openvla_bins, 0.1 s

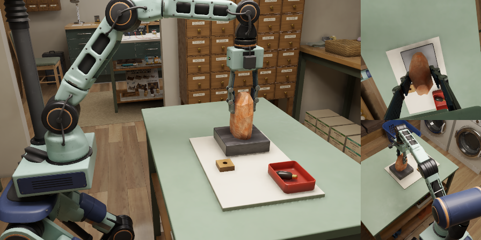R 196 -47 1003, 3 92 39, 98 -9 15, 56. Base. Camera 499, -3 -92 -38

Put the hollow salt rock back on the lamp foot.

128 129 129 128 128 128 84 128 128 128
